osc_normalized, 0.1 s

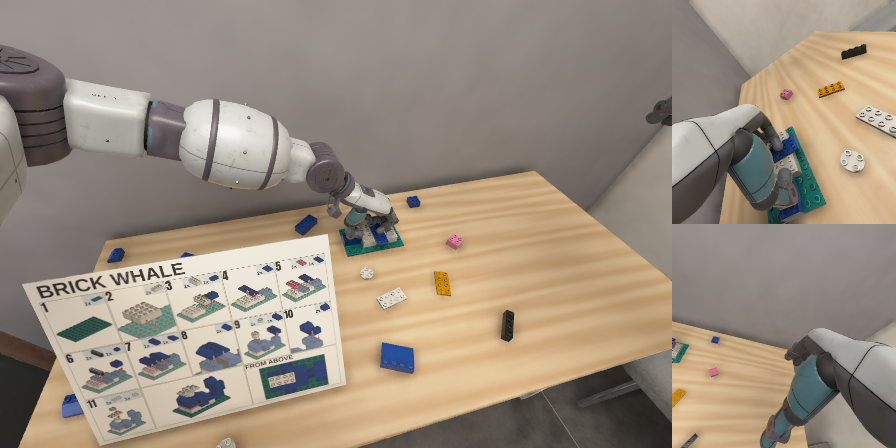R 654 -397 405, 0 0 -100, 100 0 0, 119, tips 21 -14 152, 30 130 154, 6 130 155. L 731 21 36, 1 -1 -100, -44 90 -1, 20, tips 24 -30 133, 25 -86 137, 9 -54 93. Base. Head 11 46. Camera 225 15 594, 68 13 -72, 19 -98 0

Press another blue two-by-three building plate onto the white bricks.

[0.000, 0.000, 0.000, 0.000, 0.000, 0.000, -1.00, 0.000, 0.000, 0.000, 0.000, 0.000, 0.000, 0.000, 0.000, 0.000, 0.000, 0.000, 0.013, 0.000, 0.000, 0.000, 0.64, 0.000, 0.000, 0.000, 0.000, 0.000, 0.000, 0.000, 0.000, 0.000, 0.000, 0.000, 0.000, 0.000, 0.000]
